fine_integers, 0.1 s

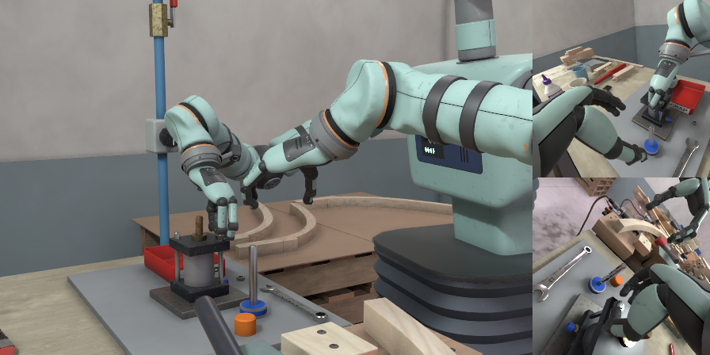R 498 -3 112, 0 0 -100, -12 99 0, 10, tips 14 23 90, 15 56 92, 6 36 62. L 448 130 200, -11 -56 -82, -98 20 0, 60, tips 12 -3 105, 20 -75 105, 6 -76 105. Base. Camera 705 865 346, -30 -94 -15, -95 31 0
49813,-297,11204,1949,-31327,-17,1043,1437,2308,9004,1480,5574,9155,567,3648,6174,44850,12999,19966,16593,-20301,5251,6008,1234,-278,10487,2043,-7532,10513,560,-7560,10524,0,0,0

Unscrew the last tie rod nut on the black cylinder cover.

49954,-287,11291,-1267,-31352,-4,1038,1423,2322,9001,1477,5583,9151,568,3654,6206,44867,13015,19954,16594,-20302,5249,6032,1237,-250,10484,2038,-7494,10510,556,-7581,10526,7,-1,0
